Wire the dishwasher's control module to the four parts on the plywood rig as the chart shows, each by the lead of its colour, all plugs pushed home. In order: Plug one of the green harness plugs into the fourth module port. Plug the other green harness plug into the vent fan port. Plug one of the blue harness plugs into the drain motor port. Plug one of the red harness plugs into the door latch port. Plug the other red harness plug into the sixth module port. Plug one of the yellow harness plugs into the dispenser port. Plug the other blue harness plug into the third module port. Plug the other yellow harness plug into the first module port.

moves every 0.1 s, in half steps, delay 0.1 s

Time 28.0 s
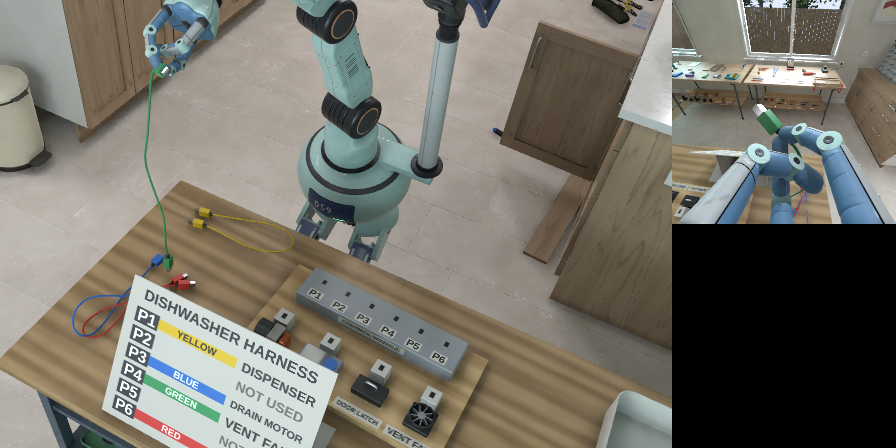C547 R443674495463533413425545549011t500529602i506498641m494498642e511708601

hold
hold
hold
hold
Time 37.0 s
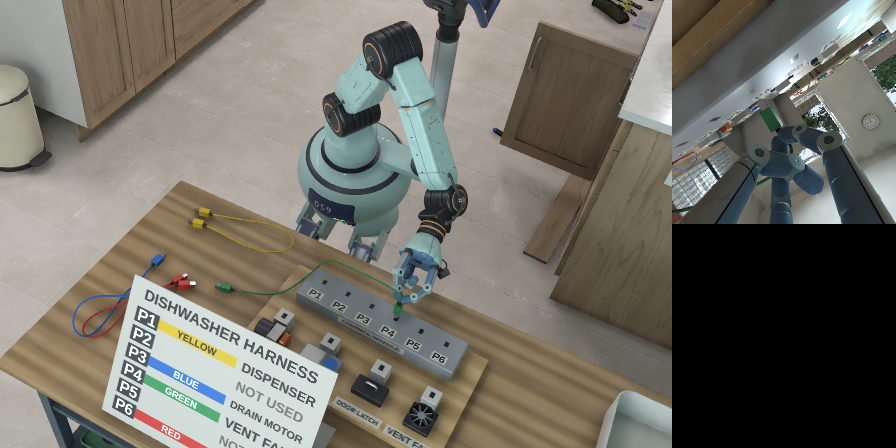C547 R559801484461533414523413456011t500529601i506498642m495497640e546715581

hold
R499504498506498499500
R498508497514494496500
R498506497516492495500t500500499
R499506498515494493500
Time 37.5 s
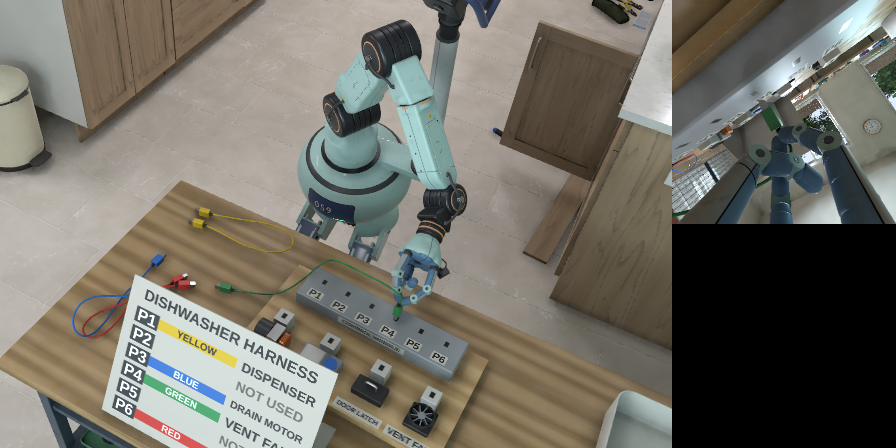C547 R559802484463538415523415452011t500528602i506498642m495497640e545714582

R500508500510496496500
R500510500
R500510500
R500510500t500500501
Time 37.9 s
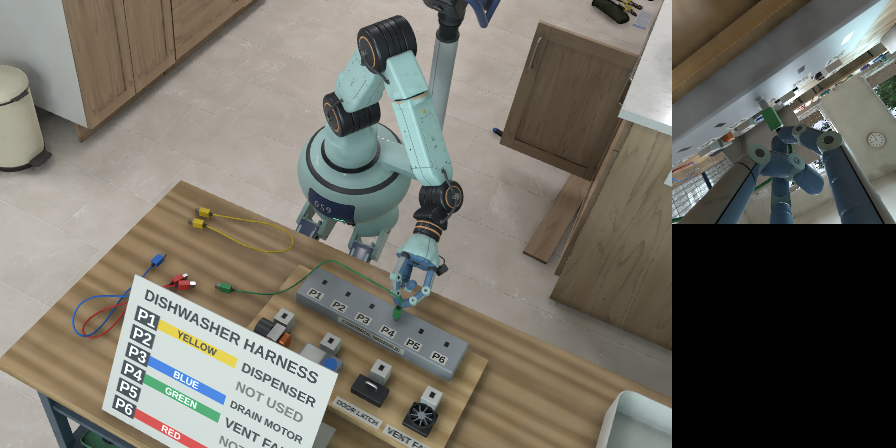C547 R559804484467545417522418447011t500529601i506499642m495497640e543713583

R499508503
R499510503
R500512500
R502512499
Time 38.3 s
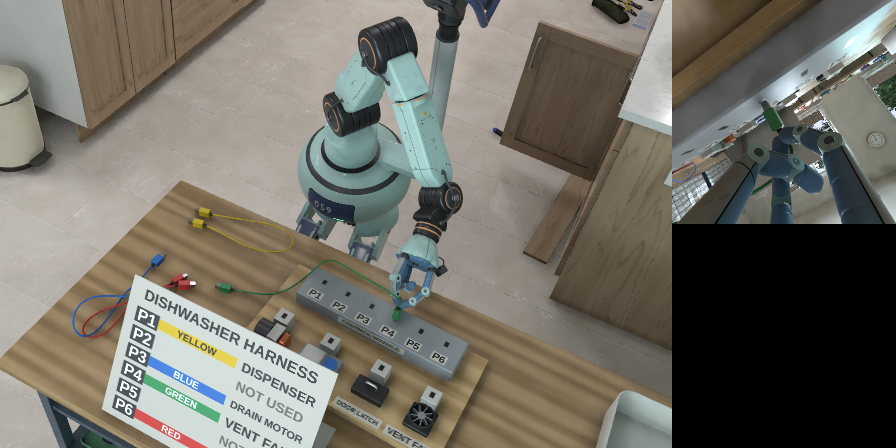C547 R559805484467544417522418447010t500529602i505500642m495498641e544714583

R502512499t500500499
hold
R499510498
hold
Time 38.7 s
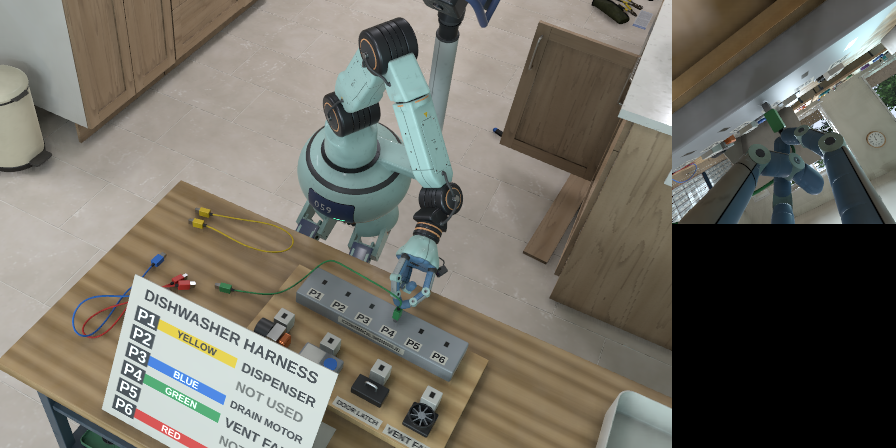C547 R559805484467544417522418448010t500529601i505502642m495500641e544714582

hold
R501504497t500500501
R500500496
R500494496
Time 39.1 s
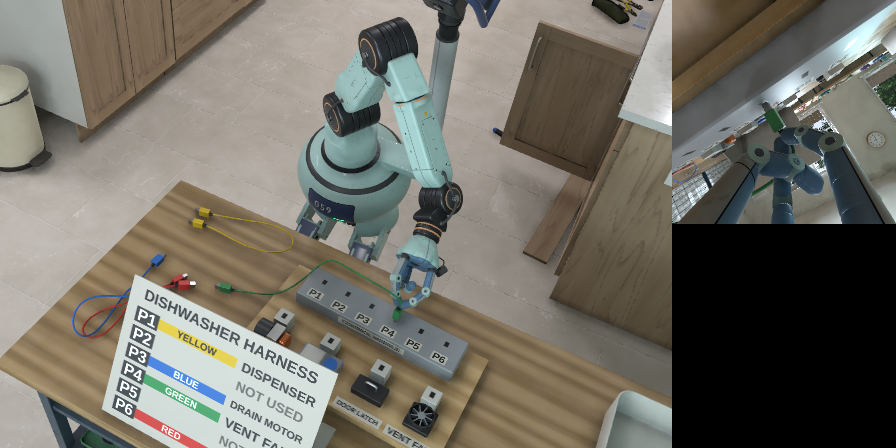C547 R559805484467544417522418447010t500529602i505501642m495500641e544714583

R499492498
R499492498
R500496500t500500499
hold
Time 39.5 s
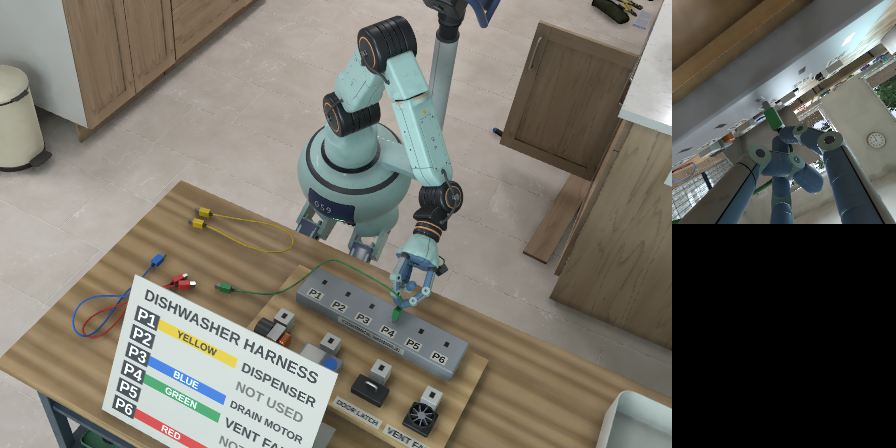C547 R559804484467545417522418447010t500528602i506500642m496498640e543713583

hold
hold
R497500499505498497500
R496500498511494495500t500500501
R496500498513492494500
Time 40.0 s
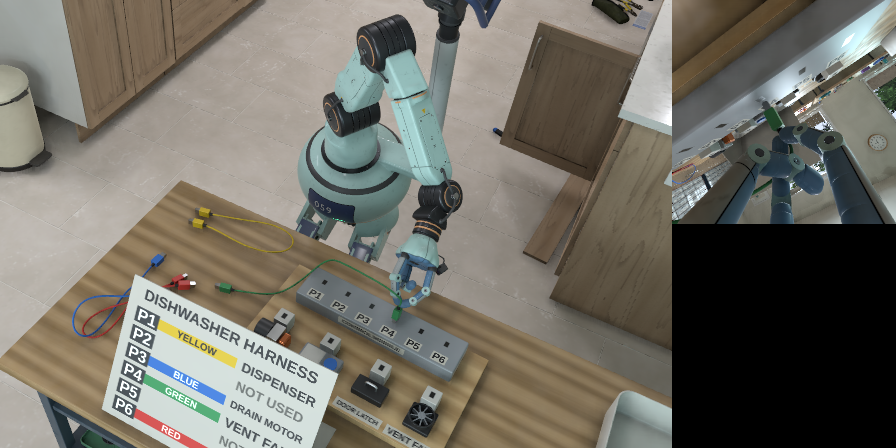C547 R559804484469547418522419445010t500529601i506499642m496497640e543713584

R497498499513492494500
R497498499513492494500
R496500498513492494500
R496498498513492494500t500500499
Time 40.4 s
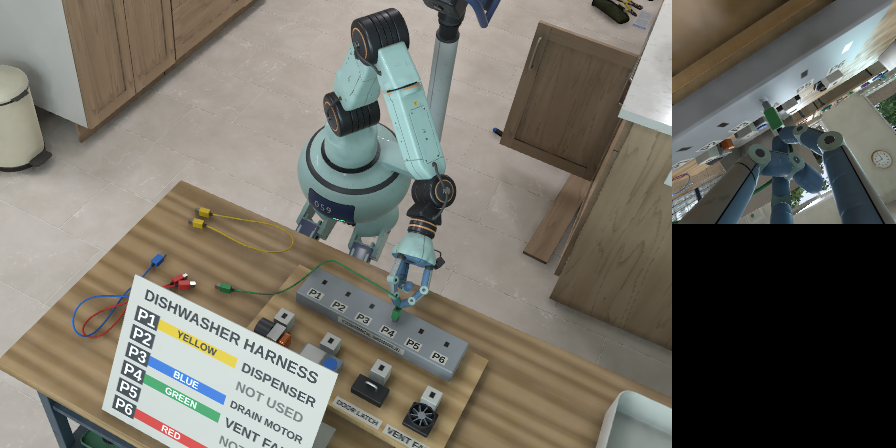C547 R558804483476556421522424439010t500528602i506499642m496497640e539711587

R496498498510494494500
R497500499507496496500
R500502500
R500506500
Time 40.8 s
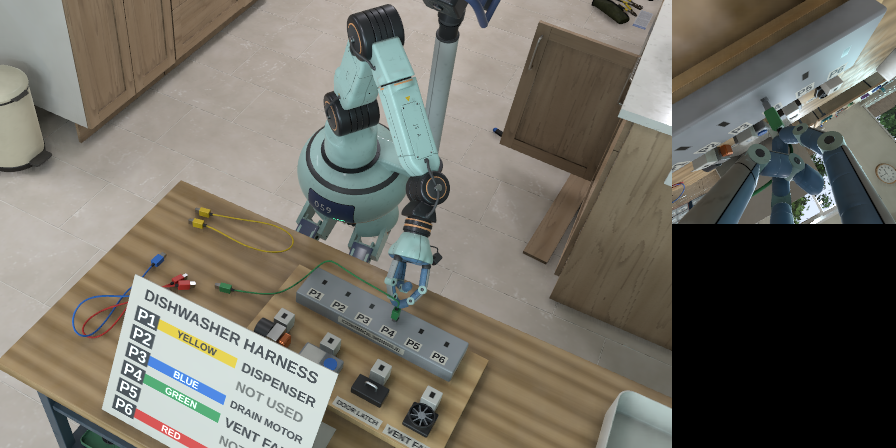C547 R558804483481562424522427435010t500529601i506499642m496497640e537710589

R500508500t500500501
R500510500
R500512500
R500516500
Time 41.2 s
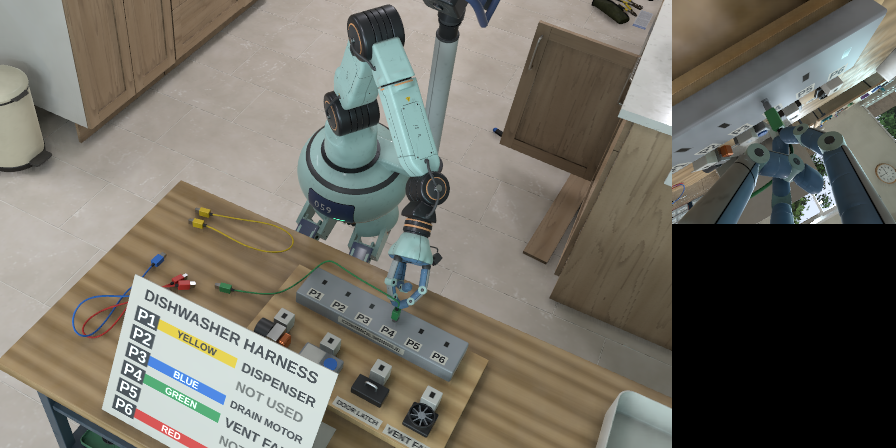C547 R558805483481562424522427436010t500529602i506500642m495498640e537710588

R500516500
Rt500500499
hold
hold
R501508497
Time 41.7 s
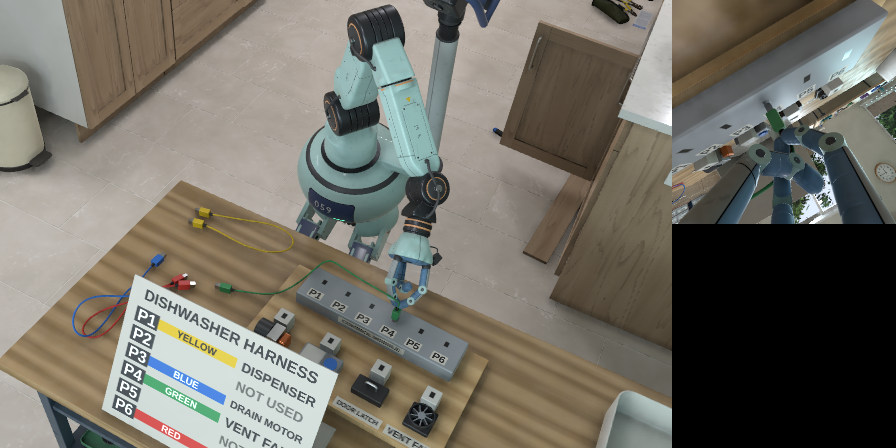C547 R558805484481561423522427436010t500529602i505502642m495500641e537710588

R500504496
R500498496t500500501
R499494498
hold
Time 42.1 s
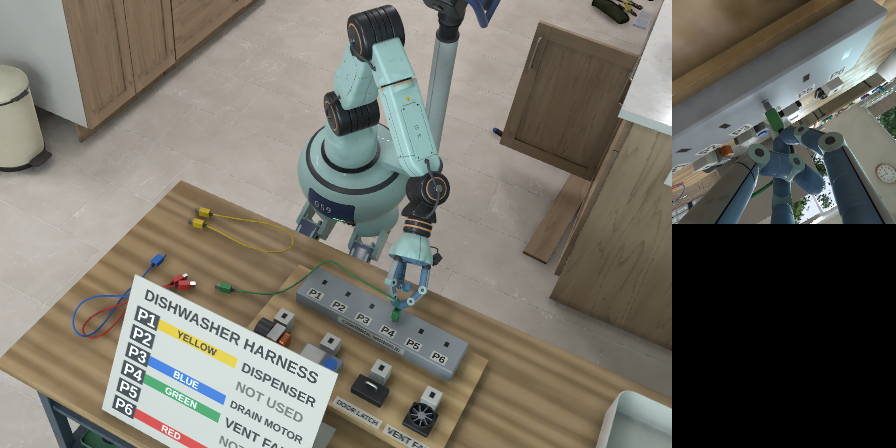C547 R558805483481562424522427435010t500529602i506501642m495498640e537710589

hold
hold
R500498500t500500499
R501494502
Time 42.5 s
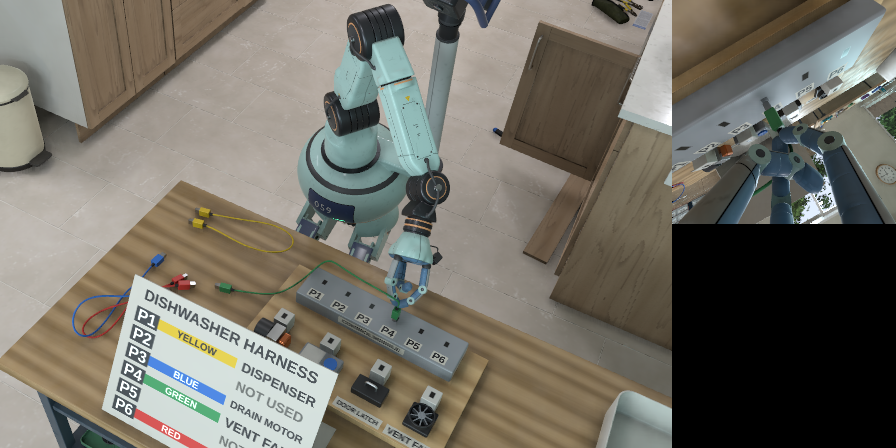C547 R558804483481562424522427435010t500529602i506500642m495497640e537710589

R504496507
R505498508
R505500504
Rt500500501
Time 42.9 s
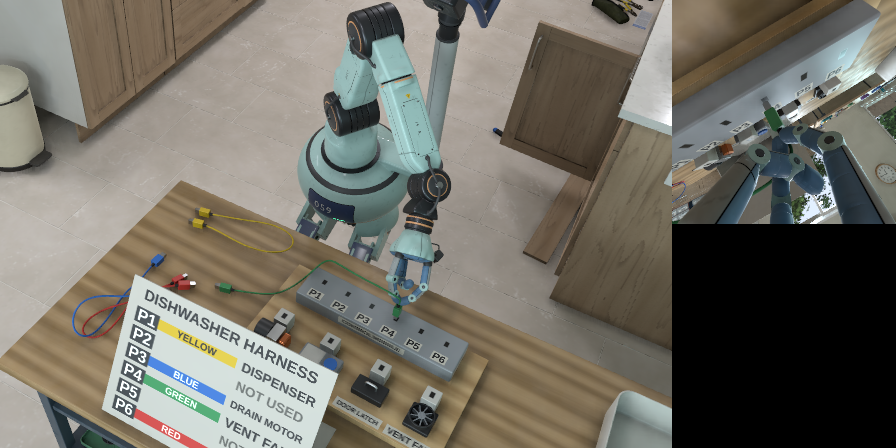C547 R559803484481562424522427435010t500529601i506500642m495497640e537709590

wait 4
Rt500500499
hold
hold
R501504502
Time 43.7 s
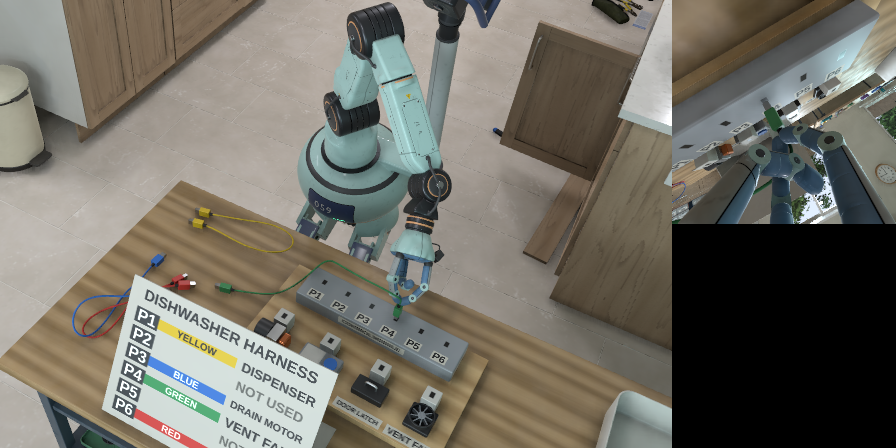C547 R559803484481562424522427435011t500529602i506500642m495497640e537709590

R501508502
R501510502t500500501
R500510500
R500508500
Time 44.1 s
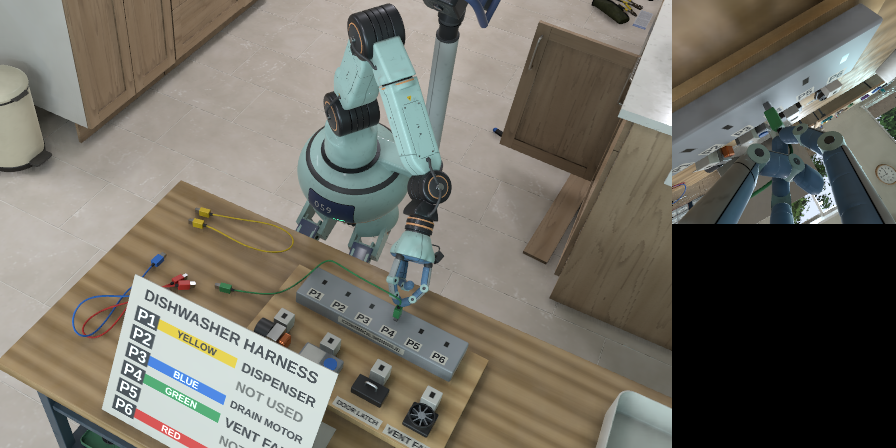C547 R559805485481562424522427435011t500529602i506500642m495497640e537710589

R500510500
hold
Rt500500499
hold
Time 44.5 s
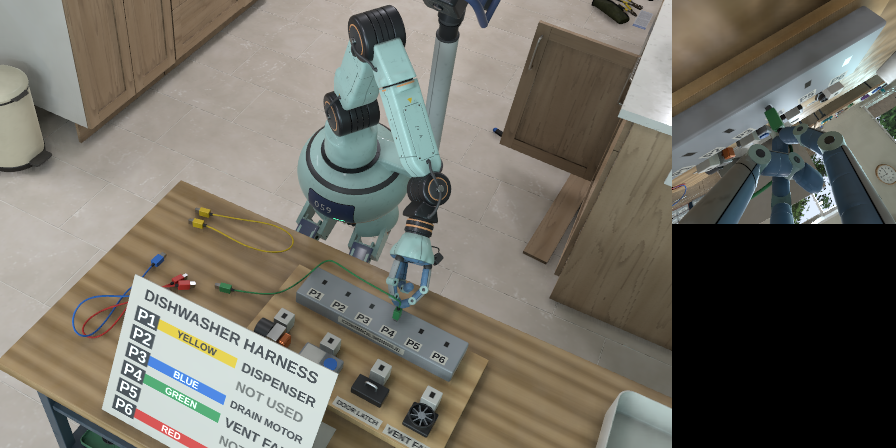C547 R559806485481562424522427435010t500529603i506500642m495498640e537710588

hold
hold
R499506498
R502512499t500500501
R501518502
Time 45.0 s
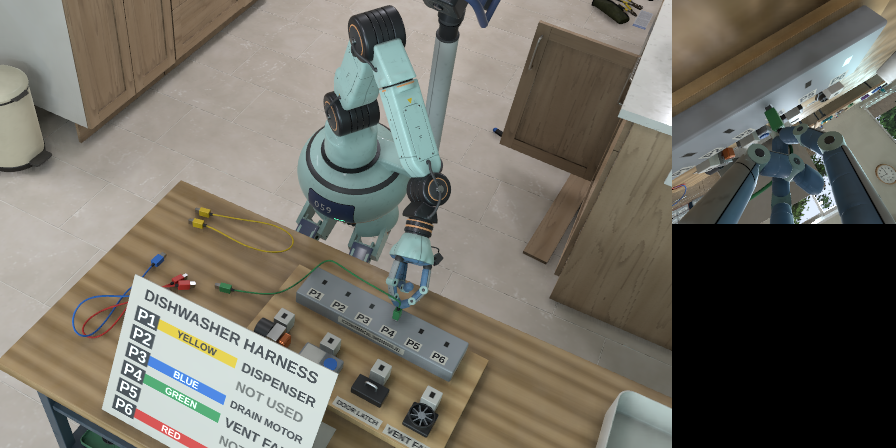C547 R559806485481562424522427435010t500529602i506500642m495498640e537710588

R502522503
R501526502
R501528502
R500528504t500500499
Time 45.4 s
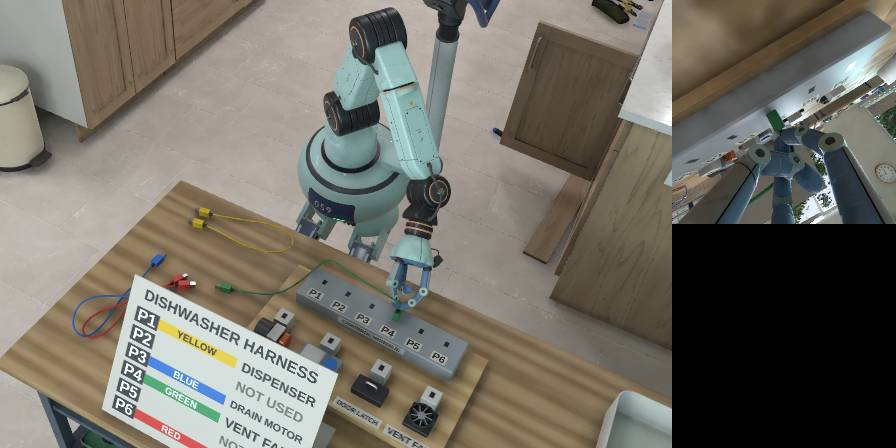C547 R559809485481561423522426436011t500529603i505503642m494501641e538711587

R502532503
R503530501
R500520496
R497508492
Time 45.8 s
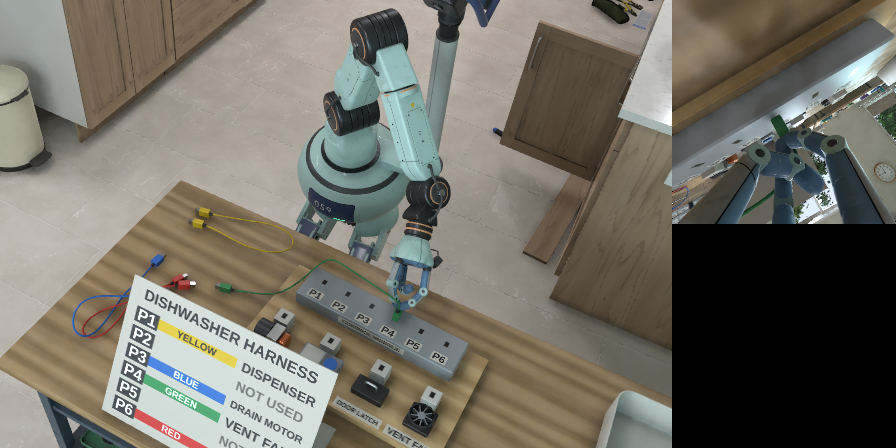C547 R560810487480561423522426436012t500529602i503507642m494502641e539711586

R497494488t500500501
R497488488
R496486490
hold
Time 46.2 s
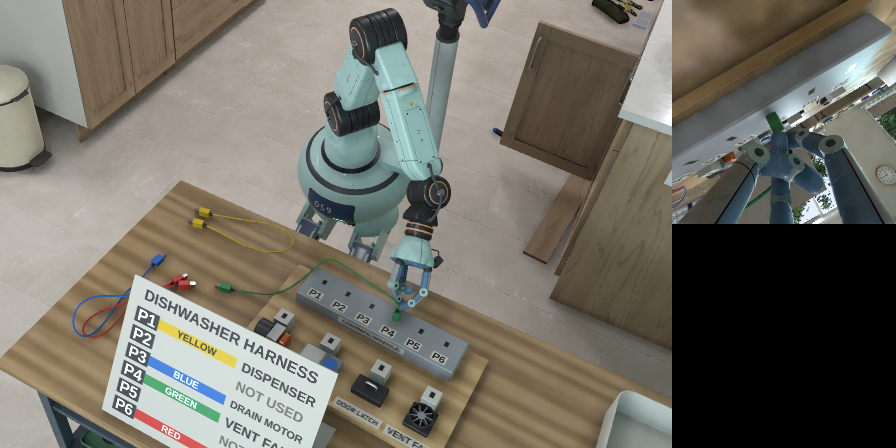C547 R560809485481562424522427435013t500529602i500503640m508492630e538711587

R497494499
Rt500499500
Rt500499500
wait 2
Rt500500501i509503507m492507509
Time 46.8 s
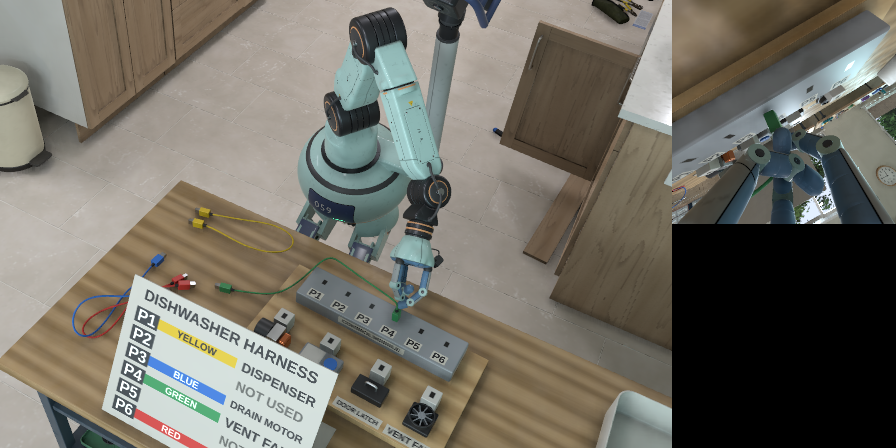C547 R559808484481562424522427435014t500528601i499502639m512491627e538711587

Rt500500502i516507508m484511515
Rm484511515
Rm482512513
Rm484510508
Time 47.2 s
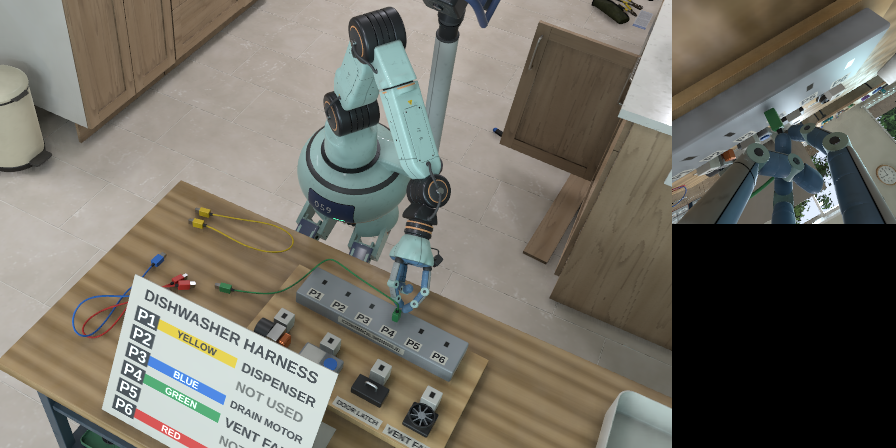C547 R559807485481562424522427435014t500528602i513508646m499500640e538711587

hold
Rt500500499m485510506
Rt500500498m490507504
Rm492505504
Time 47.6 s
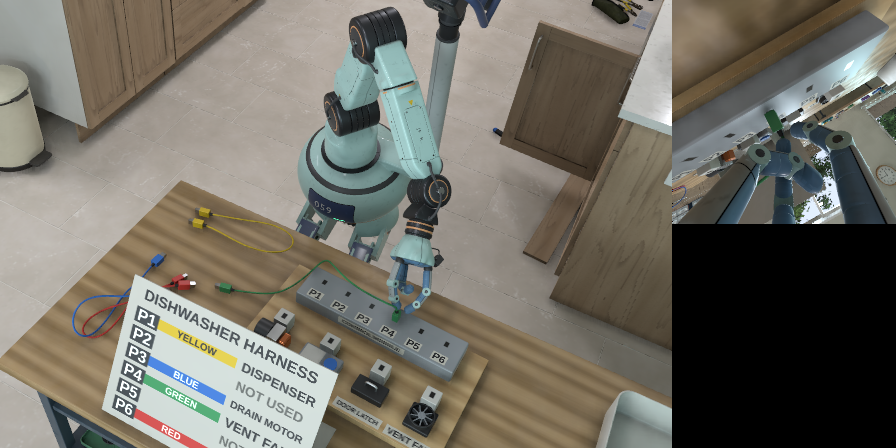C547 R559808485481562424522427435021t500528602i515509647m491505644e538711587

Rm494504503
Rt500500501
hold
R497494502
R496472524496498498500t500500501
R490448544494496499500
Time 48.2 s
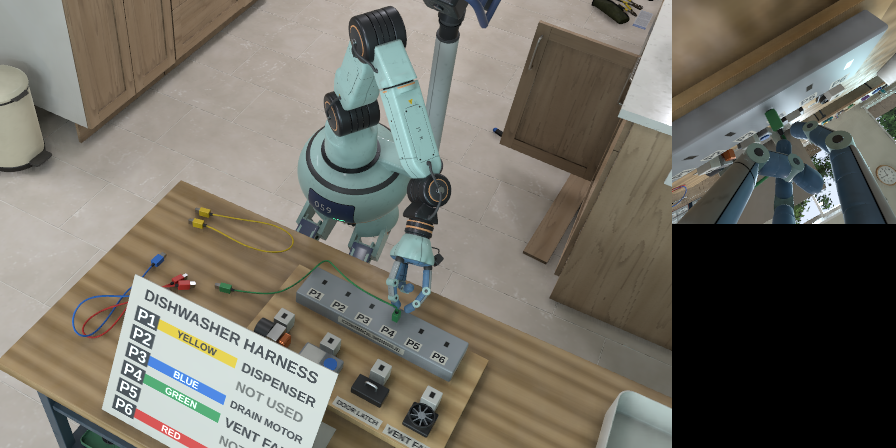C547 R559807485481562424522427435022t500528602i515509647m490506644e538710588

R453450549499498510500
R414468540507502526500t500500499
R394486524518500543500
R392496516525496555500
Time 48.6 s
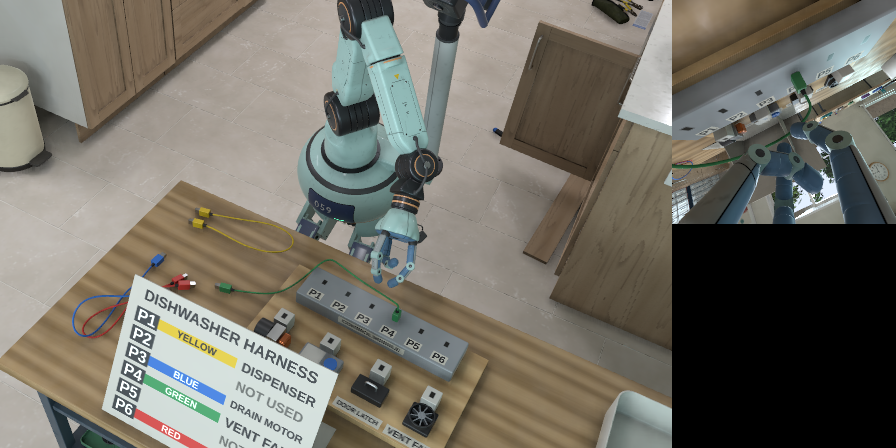C547 R546798495474560424532431435026t500528602i515509647m485509646e531705600

R398500510534492559500
R404500508542490559500
R408502508546490554500t500500501
R414502509548490550500
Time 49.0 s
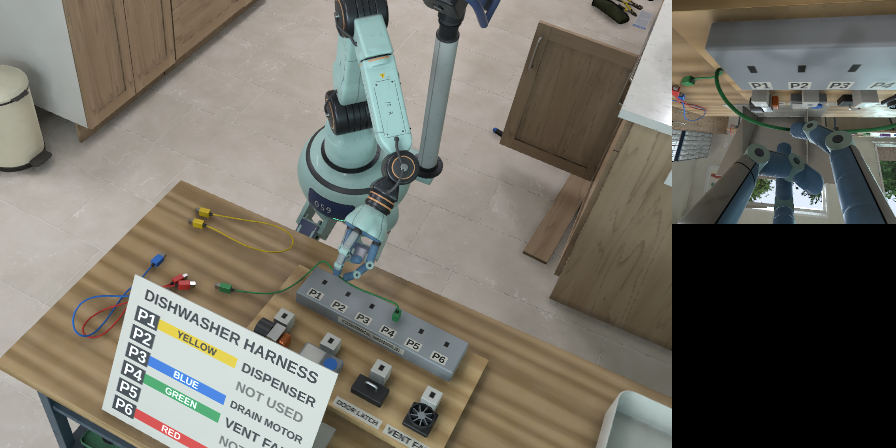C547 R524797498453563438559470425026t500528602i515509647m485509646e529705601

R415502508555488546500
R414502507559488541500
R414504507561488533500
R413508508564488526500
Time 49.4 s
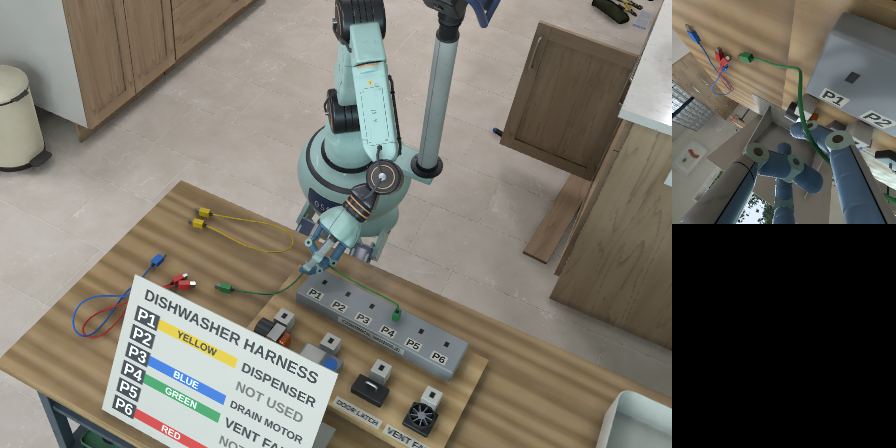C547 R505798500438567459568520429026t500528602i515509647m485509646e528707596

R408514508567488520500
R405524507568488514500
R412542506567488505500
R422562504564488500500
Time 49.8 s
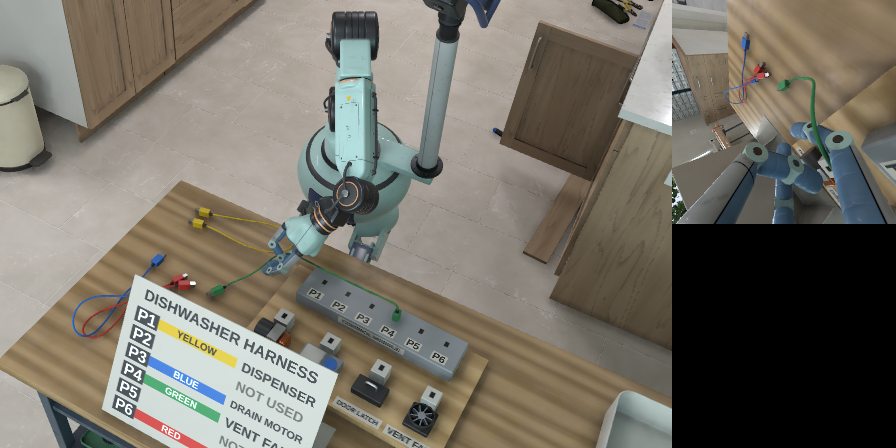C547 R485802503432572488569558456026t500528603i515509647m485509646e526711586

R438574503554490496500
R460576504539494494500
R476566503524498497500
R487550501512500500500
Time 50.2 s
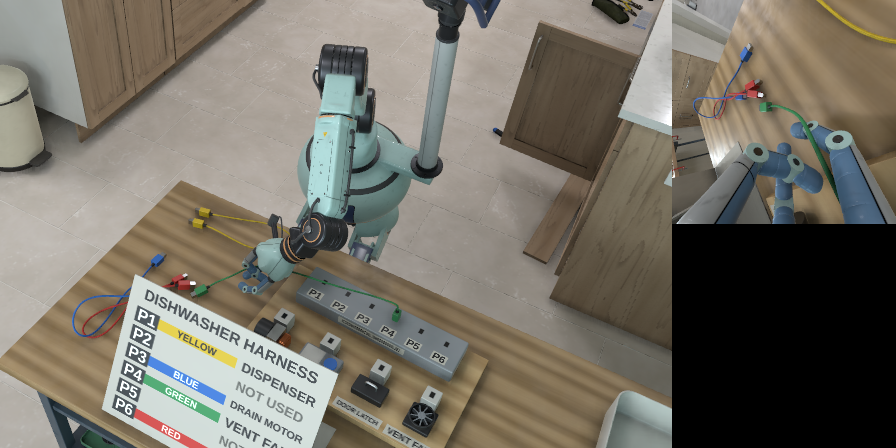C547 R473818504434575511573566483026t500528602i515509647m485509646e521722571

R496528500
R500508500500500500500
hold
hold
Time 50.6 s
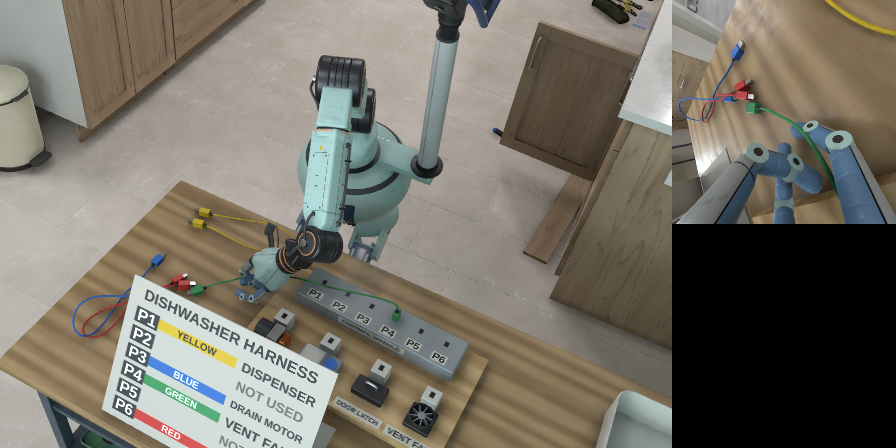C547 R472823504434574513573567485026t500528603i515509647m485509646e520727567

hold
hold
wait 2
R497476502499486494500
R493454504497472488500
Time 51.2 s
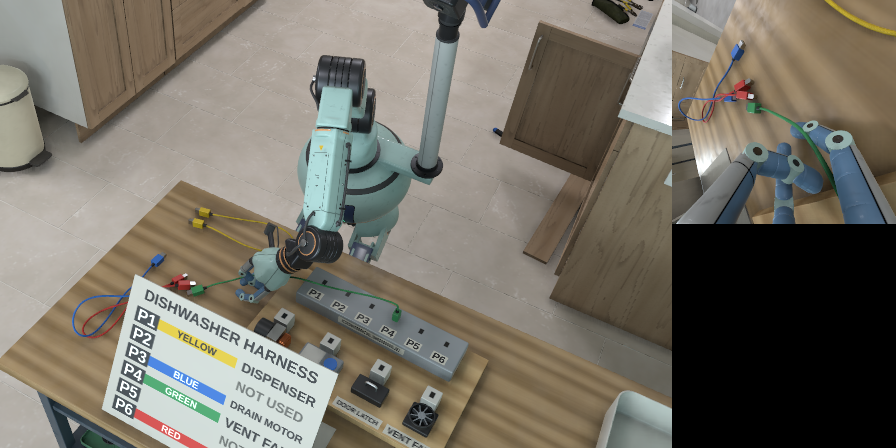C547 R472823504435575512573566486026t500528603i515509647m485509646e520727567

R481448512499458484500
R466458514501450483500
R452478518501464487500
R446500520503482493500
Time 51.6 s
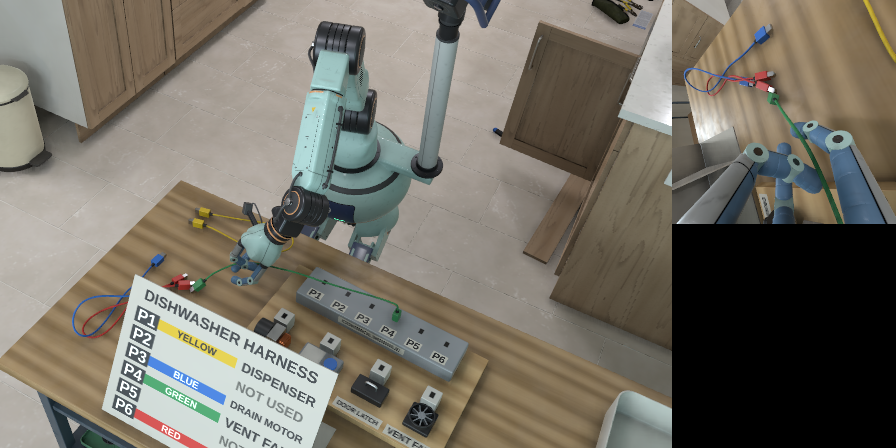C547 R467813506443582493581558510026t500528602i515509647m485509646e518716581

R463520512505494497500
R486532504508500497500
R498522501504500500500
R500508500
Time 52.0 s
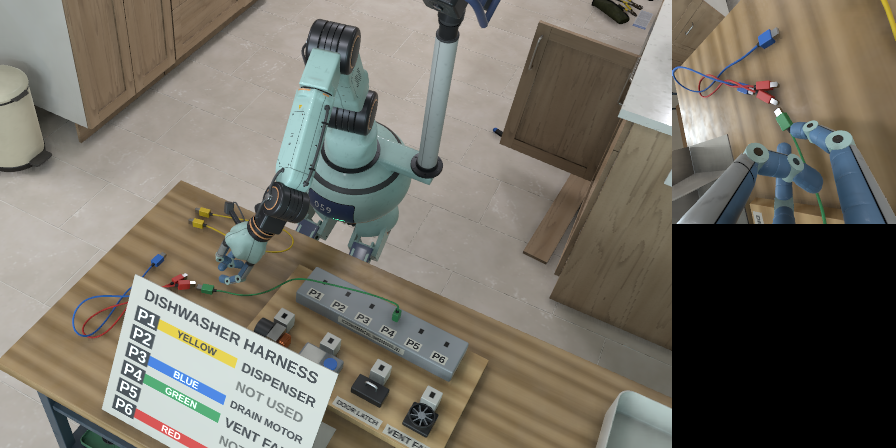C547 R461817508445584494582555516026t500528603i515509647m485509646e515716582

hold
hold
hold
hold
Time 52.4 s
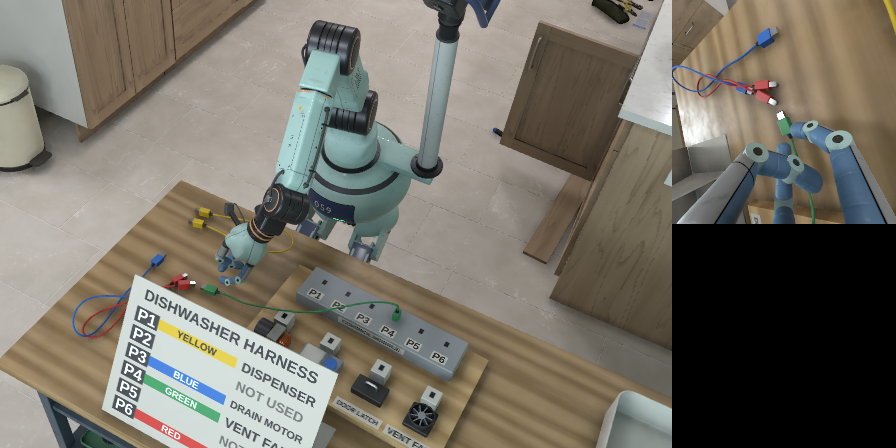C547 R461818508445583494582555516026t500528602i515509647m485509646e515716581

hold
R501482497495514503500
R505468492491528508500
R512478478490540511500
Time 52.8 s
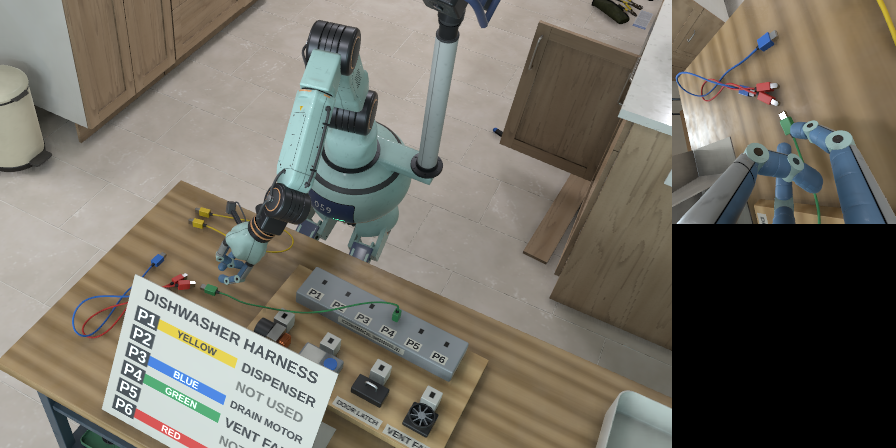C547 R461815508443582495582557509026t500528603i515509647m485509646e515716581

R518502465491546513500
R516528469497536511500
R509546480504520507500
R504546491506508501500
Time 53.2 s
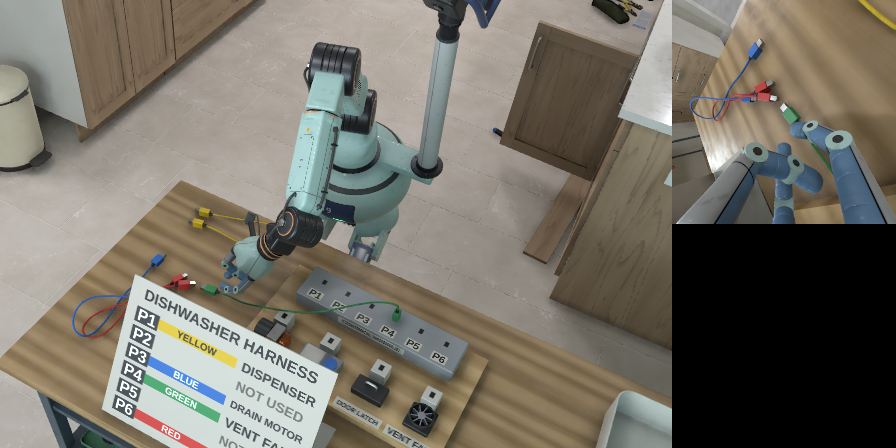C547 R464817502438578509576563484026t500528602i515509647m485509646e516723572

R501538497504502500500
R500522500
hold
hold
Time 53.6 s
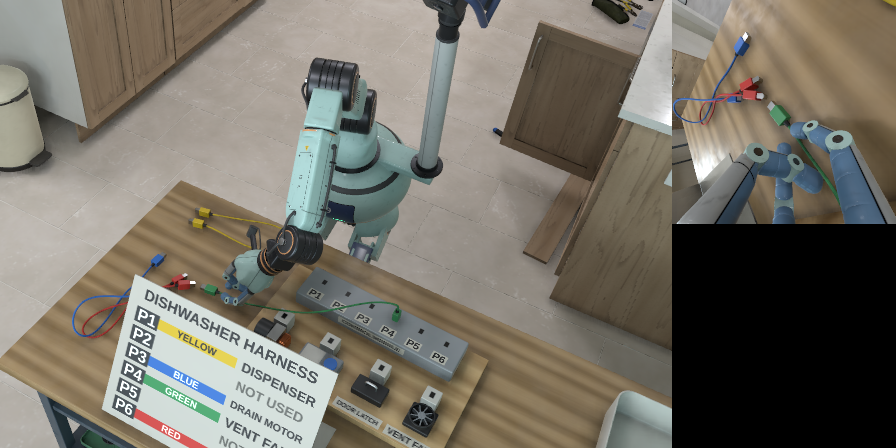C547 R464824502438577513576563485026t500528602i515509647m485509646e516728566

hold
R500500500
hold
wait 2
R492504503502506503500
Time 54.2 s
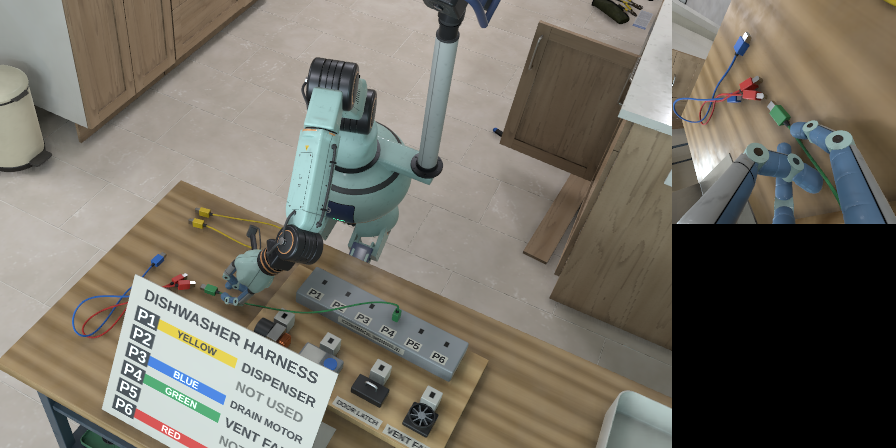C547 R464824502438577512576563485026t500528603i515509647m485509646e516728566

R487510506503512505500
R484512508501514506500
R484512508501514506500
R489512505502510503500
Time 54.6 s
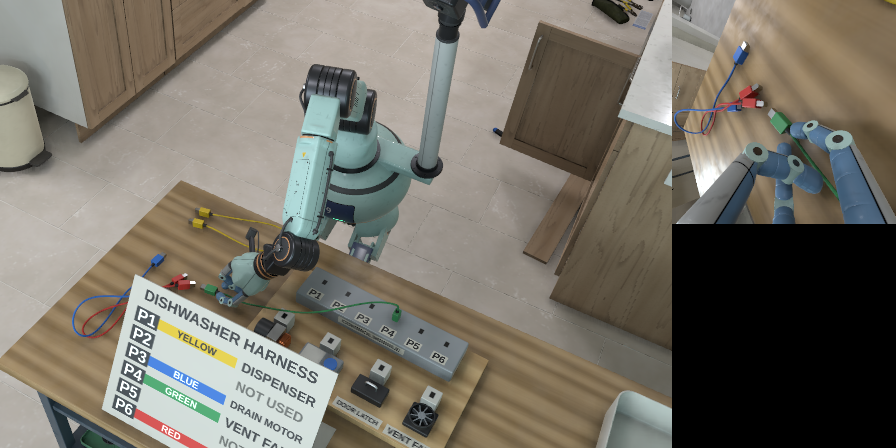C547 R461826503436575519572566479026t500528602i515509647m485509646e515731563

R496514500501504502500
R500510500
R501508502
R500504500
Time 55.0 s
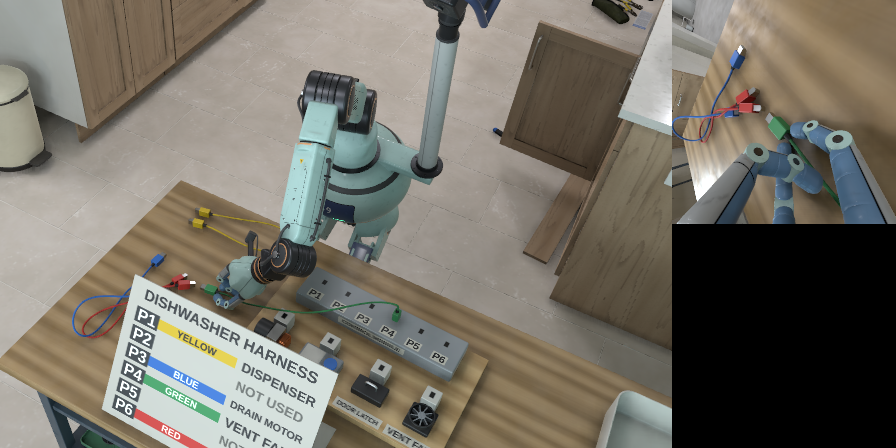C547 R461828504436574521570567478026t500528602i515508647m485508646e514733561

hold
Ri501502500m500502501
Ri501503500
Ri491497499m509496500
Ri481490489m519490488
Ri482490490
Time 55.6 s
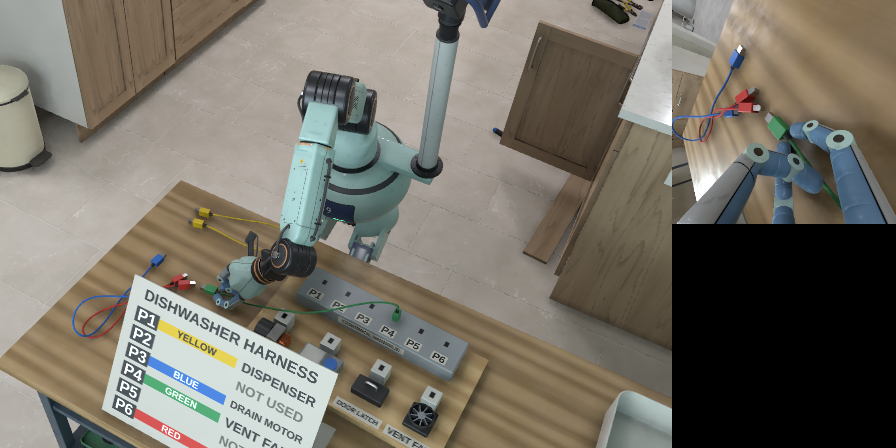C547 R461828504436574521570567478024t500528603i514508646m486507647e514734561

Ri487493491m514493489
Ri489499494m510499494
Ri490501495m509501496
hold
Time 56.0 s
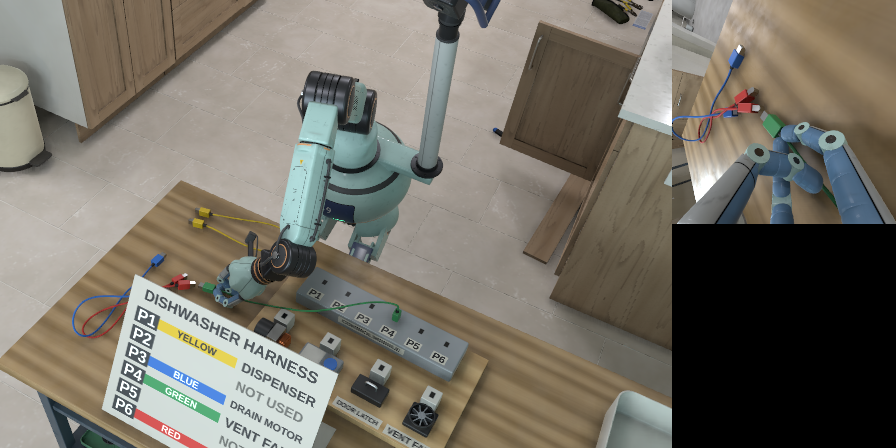C547 R460828504436574521571567478013t500528603i508501643m493500642e514734561

Rt500500498m509501496
Rt500500499i490499495m508500496
hold
hold
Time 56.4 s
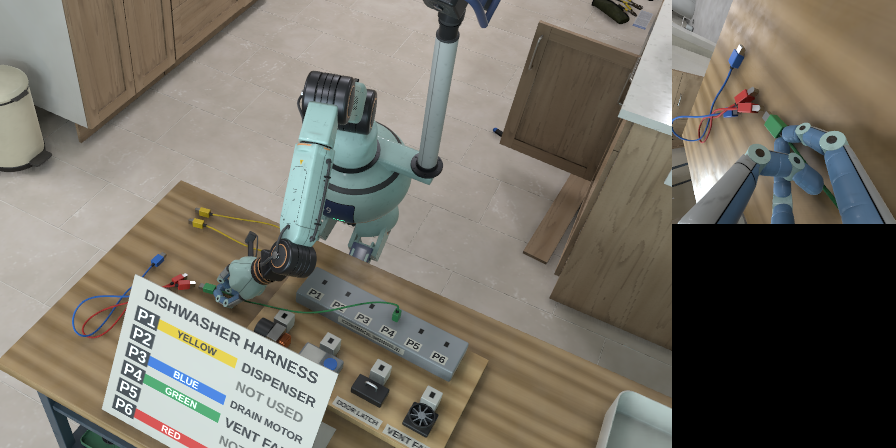C547 R460828504436574521571567478013t500528601i508502643m493501642e514734561

R514466496494498499500
R529430489487496499500
R545406481480498494500
R556402472474504485500
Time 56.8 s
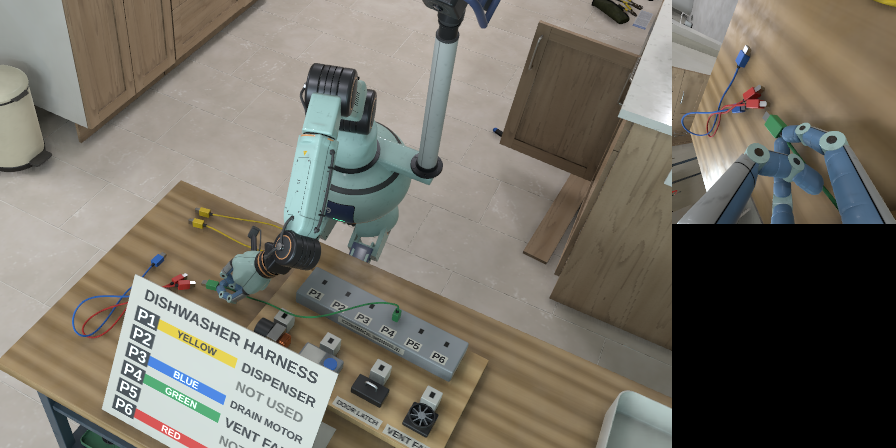C547 R464821502436575517571566476013t500528602i508502643m493501642e516729565

R565404464470506479500
R570410461470508474500
R579424453471506469500
R587440447473504465500
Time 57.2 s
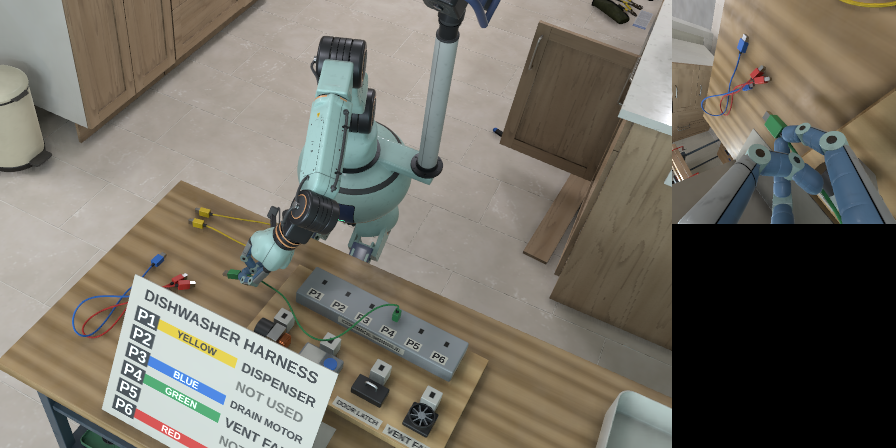C547 R477801495448585502578549461013t500528602i508502643m493501642e520719575

R593458444478504462500
R596468442481504458500
R597480439482502457500
R600486437484500456500
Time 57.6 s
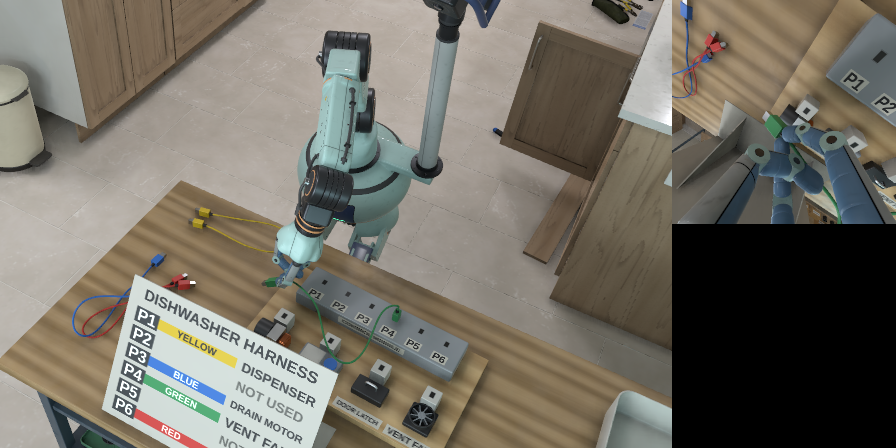C547 R498790483473595487586518452013t500528602i508502643m493501642e522718576

R600494437487500454500
R598500438489500453500
R600502437489498453500
R602502436489496453500
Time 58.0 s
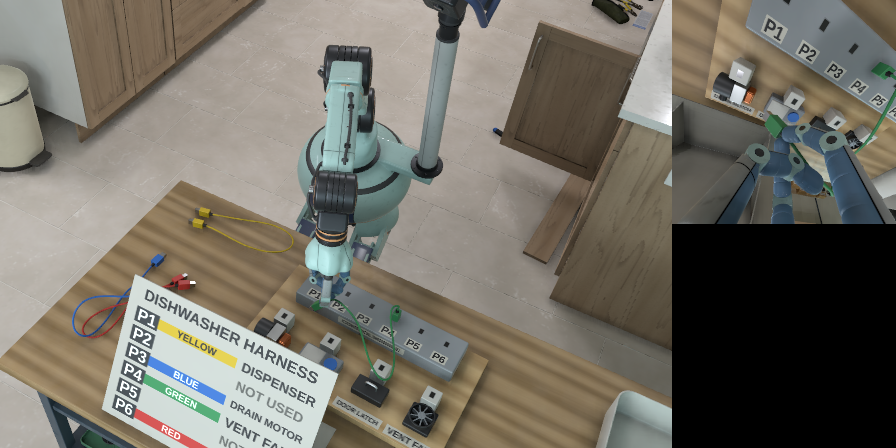C547 R520788469504597478586485451013t500528602i508502643m493501642e523723570

R602504436488496455500
R602506436490496457500
R602506436491494459500
R602506436487492461500
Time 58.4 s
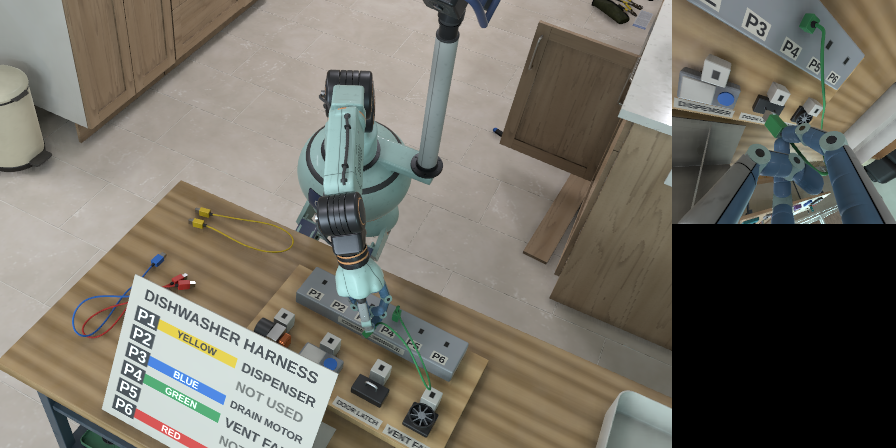C547 R544788456535589472578455456013t500528602i508502643m493501642e525733560

R603508435487490464500
R600514437487490468500
R578540451492494476500
R551562468499496487500
